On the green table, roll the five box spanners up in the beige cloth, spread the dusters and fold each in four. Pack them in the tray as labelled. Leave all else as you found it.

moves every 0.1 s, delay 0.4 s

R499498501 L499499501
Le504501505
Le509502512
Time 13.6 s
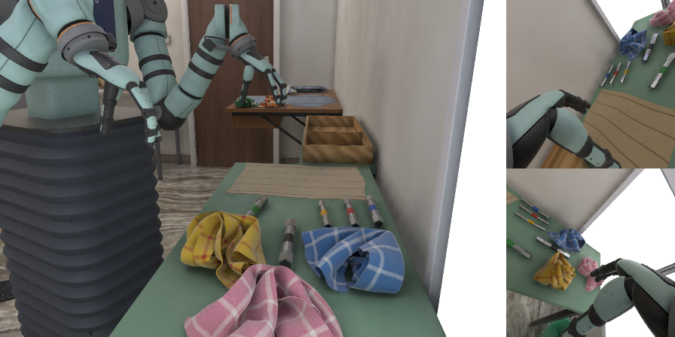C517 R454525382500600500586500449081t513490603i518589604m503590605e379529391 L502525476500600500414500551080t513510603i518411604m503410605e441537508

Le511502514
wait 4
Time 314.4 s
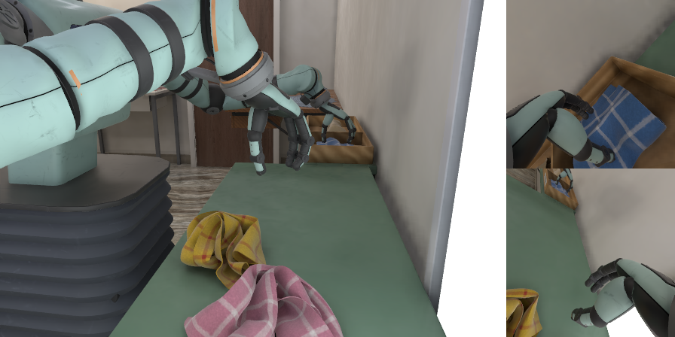C517 R506534374500600500584500554038t512514605i518565605m503565606e442511306 L559563532500600500401500516059t512497605i518424605m504425605e465532543

hold
hold
hold
Lm499499500
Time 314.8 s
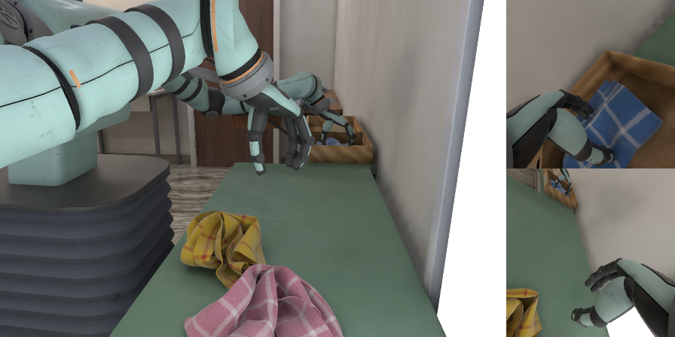C517 R506534374500600500584500554038t512514605i518565605m503565606e442511306 L560567532500600500401500516059t512497605i518424605m504425605e465534542

L499500499
L499501499
hold
L499501500
hold
L499502500m500499501
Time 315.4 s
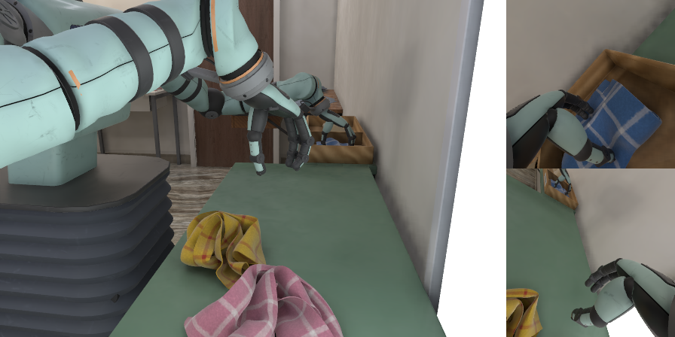C517 R506534374500600500584500554038t512514605i518565605m503565606e442511306 L559567531500600500401500516060t512497605i518424605m503425605e465534542

hold
Lt501502500i500498500m500497501
Lm500496501
Lt501504499i500496500m501494500
Lt501504499
L498502500t500504500i500497500m500494501
L498502500t500503500
Lt500503500i500497500m500494501
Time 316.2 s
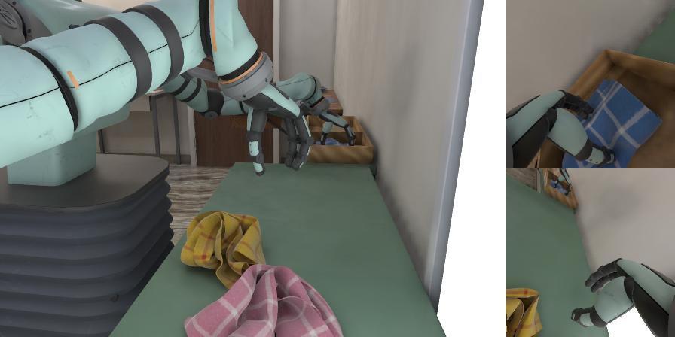C517 R506534374500600500584500554038t512514605i518565605m503565606e442511306 L559567531501600500401501516064t513499604i518422605m504422605e464535542

Lt500501500
L500503500t500501500i500496500m500493500
hold
Lt500502501i500496500m500493500
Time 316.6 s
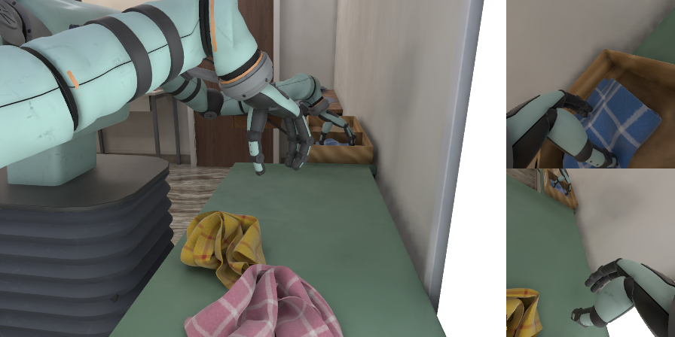C517 R506534374500600500584500554038t512514605i518565605m503565606e442511306 L559567532501600500401501516071t513503604i518419605m503420605e464535542

L499502500
L498502500t500504500i500497500m500494500
hold
L499503500t500505498i501497499m500495499
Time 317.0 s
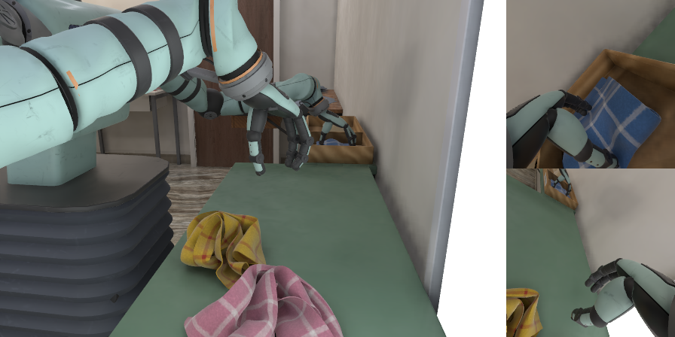C517 R506534374500600500584500554038t512514605i518565605m503565606e442511306 L559568531501600500401501516078t513505605i518414605m503414605e464535542

Lt500502499
L499502500t500502500i500497499m500495500
Li500498499
hold
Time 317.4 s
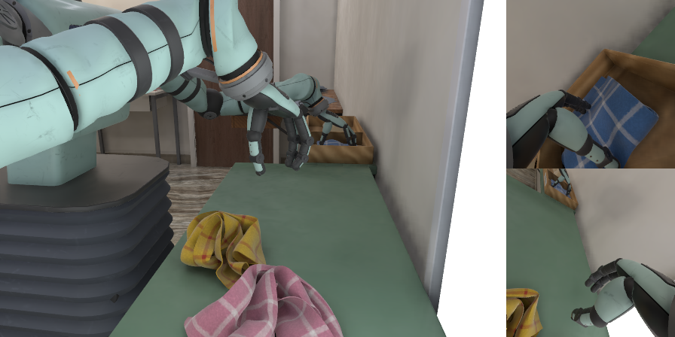C517 R506534374500600500584500554038t512514605i518565605m503565606e442511306 L559568531501600500401501516080t513509604i518412605m503410605e464535542

L499502501i500501500m500500501
hold
Lm500502501
hold
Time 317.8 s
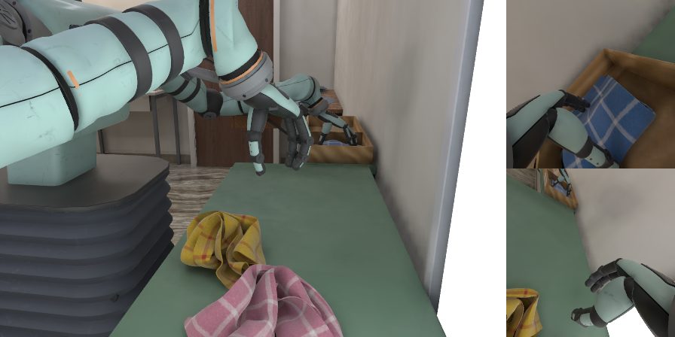C517 R506534374500600500584500554038t512514605i518565605m503565606e442511306 L559568532501600500401501516080t513510603i518410604m503406605e464535542

L499502500i500497499m500503501
Lm500504501
Li500497499
Lm500505501
L499501500
L499496500i500501500m500506501
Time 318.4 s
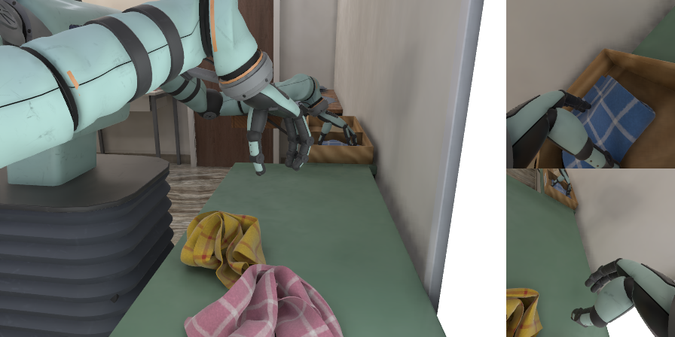C517 R506534374500600500584500554038t512514605i518565605m503565606e442511306 L559568532501600500401501516080t513510603i518411604m504407605e463535542

L499490500500500502500m500506501
L499485500500499502500m500505501
L499483500t500497501i500503501m500503500
L500481500500500502500
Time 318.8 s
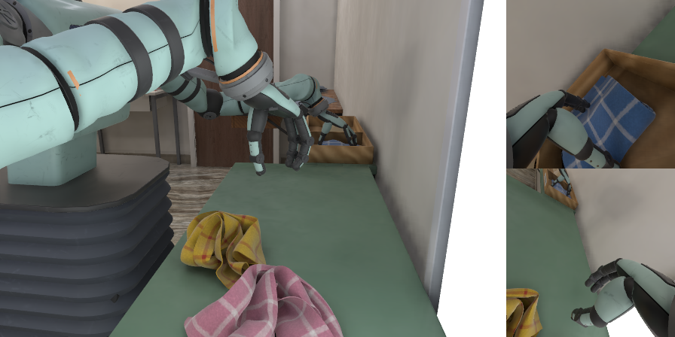C517 R506534374500600500584500554038t512514605i518565605m503565606e442511306 L559567532501600500401501516080t513511603i518410604m504409605e464535542

L501479501500500502500t500494501i500506501
L501479501500500502500t500495501i500504501m500499500
L501480502500500502500t500492502i500505501m500501500
L501480502501500502500t500495500i500505500m500504500
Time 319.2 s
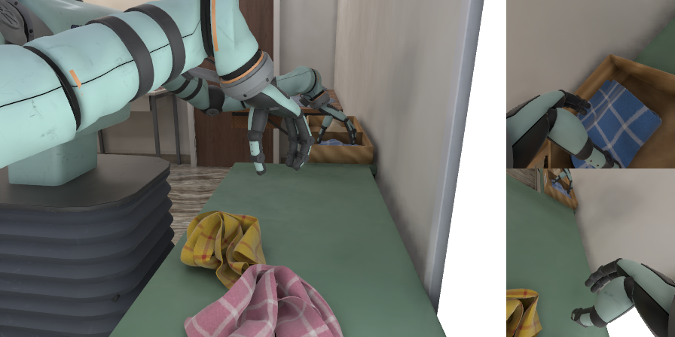C517 R506534374500600500584500554038t512514605i518565605m503565606e442511306 L559561532498600500401498515080t513509604i518413605m504415606e466531544

L501480502501500503500m500507500
L501479502500500503500i500503500m500504500
L501480501t500497500i500503500m500504500
L500487501500500501500t500499500i500501500m500500499
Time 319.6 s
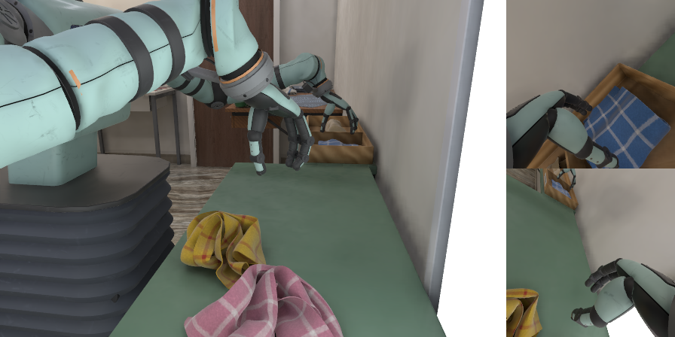C517 R506534374500600500584500554038t512514605i518565605m503565606e442511306 L560552533495600501401495515070t513501605i518420606m504416606e469526545

Lt500495500i500503500m500501499
Lt500499500i500501500m500502500
Lt500498500i500502500
R499500500t500499500i500501500 L498498497500501500500m500503501
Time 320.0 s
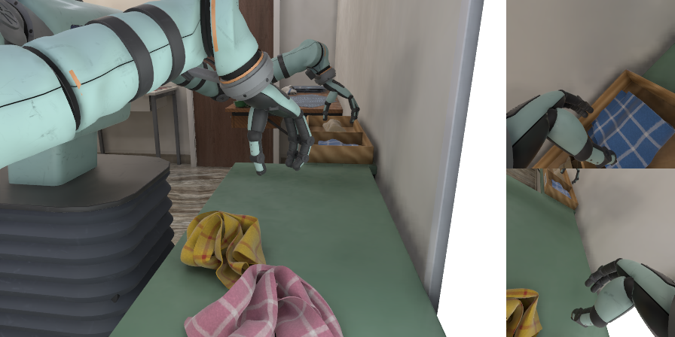C517 R506534374500600500584500554038t512514605i518565605m503565606e442511306 L560545533492600501402492515063t513498605i518423605m504421605e472521545

R500504501501500499500 L493497483500504499500t500498500m500501500
R500509501501500498500t500498500i500501500m500501500 L488496468500507498500t500493500i500504500m500502500
R500511502501500497500i500501500e496517504 L485495462500508498500t499500500i500501500m500501500
R501511502501500497500i500502500m500502500 L485494461499508499500t500496500i500503500m500503500e499508496
R501512502501500498500 L485495462499508499500t500501500i501500500e501508495
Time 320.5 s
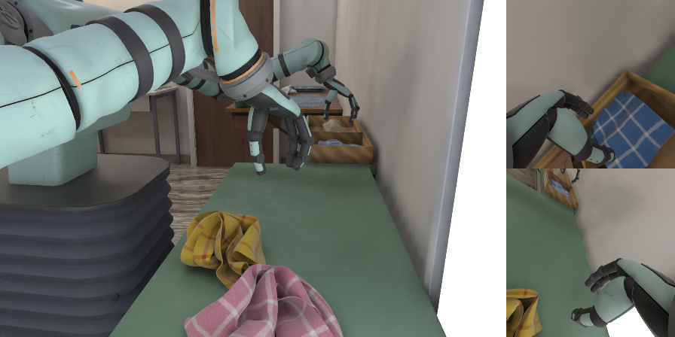C517 R506535374501600500584499554039t512514605i518565605m503565606e442512306 L559545530492600501402492518058t513496605i518425605m504424605e471522545

R501512503502500498500t501498500i500502500m500502500 L486495462499508499500i500501500e502506495
R501511503502500498500 L486495461499508499500t500498500i500502500e503505494
R501511503501500498500t500498500i500502500m500502500 L485495462499509499500t500493500i500505500m500502500
R501512503501500497500i500501500 L485495462499509499500t500499500i500501500m500501500
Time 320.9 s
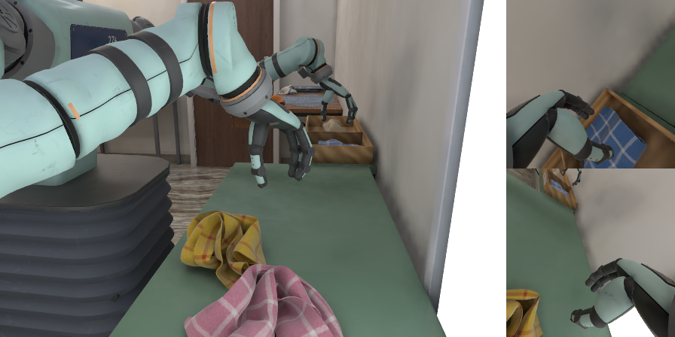C517 R507540375504600502584496554042t512512605i518567605m503566606e440518308 L554544516494600502404494528053t513492605i518428605m504426605e470525545

R500512503502500497500t500498500i500502500m500502500 L486495462499508499500t500496500i500503500m500504500
R500511503502500498500i500501500 L486495462499508499500t500502500i500499500m500502500
R501511502501500498500t500498500i500502500 L486495462499508498500t500501500i500501500m500502500e509506488
R501511502501500498500m500501500 L485495463499508498500i500499500m500501500e509507486
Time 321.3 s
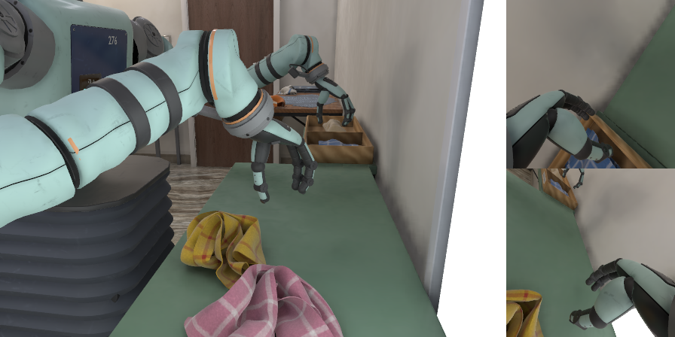C517 R508546377507600504584492554046t513510605i518569605m503568606e438524309 L548542499497600502409496540047t513489605i518431605m504428605e471526542

R501511503501500498500 L486495463499509499500e511505486
R500511501501500498500 L488497465499510500500e511504485
R499510500 L489500467499510500500e510505484
R498509499 L489501467499511500500e510506483
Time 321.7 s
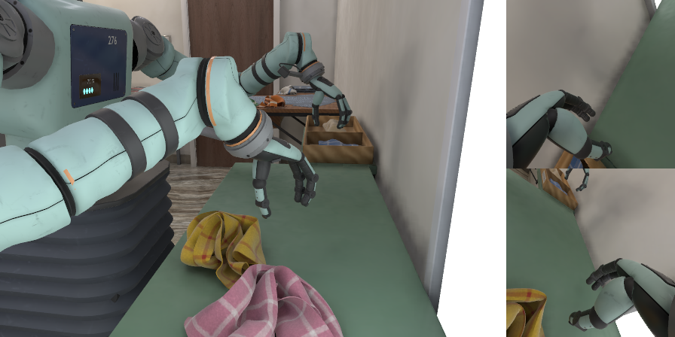C517 R509551378510599507583488554049t513509605i518570605m503570605e435529311 L542541482500600501414499551046t513490605i518431605m504430605e475528538

R498509499 L489502468500512500500e511506482
R498510499 L490502468500512500500
R498510499 L490501468499511500500
R498509499 L489501468499511500500
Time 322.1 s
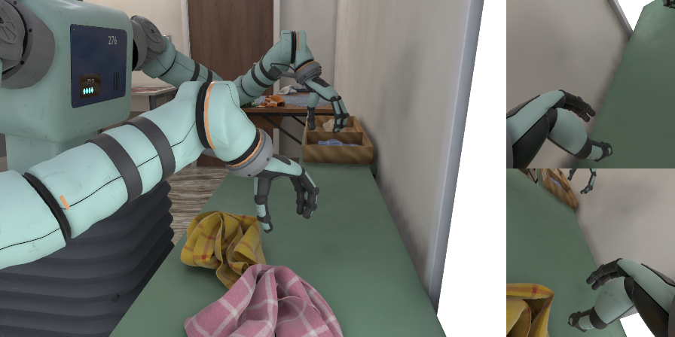C517 R509557378512599508583486554050t513508605i518571605m503570605e433533313 L537541464500600501424500565046t513490605i518431605m504431605e479530531

R498509500 L489501469500511500500
R499507500 L491502471500511500500e508505478
R499505500 L493503474499510500500e506506479
R498505500 L493502475499509500500e506504481
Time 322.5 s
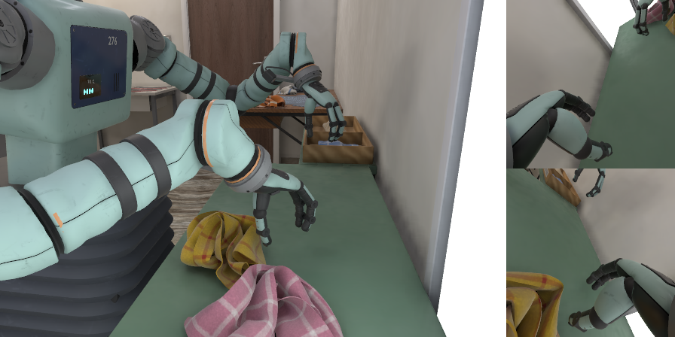C517 R509562378512599508583486554050t513508605i518571605m503570605e430535313 L533542450500600501437500578046t513490605i518431605m504431605e484532523

R498505500 L493502476500509500500e506503480
R499504500 L493502476500510500500
R499503501 L493502477500509500500
R499501501 L496500486499505500500
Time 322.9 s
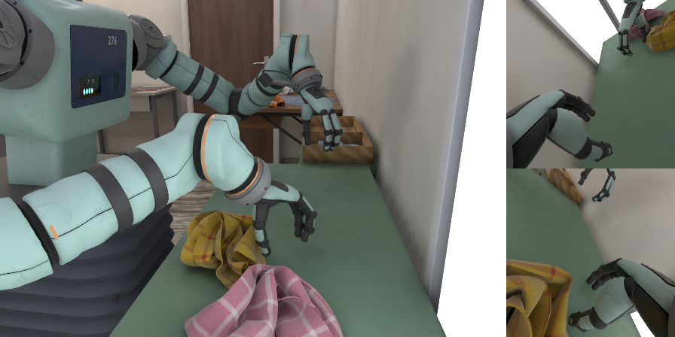C517 R508565378512599508583486554050t513508605i518571605m503570605e429537314 L530543439500600501449500586046t513490605i518431605m504431605e487533515

L498499496499502500500
hold
hold
hold
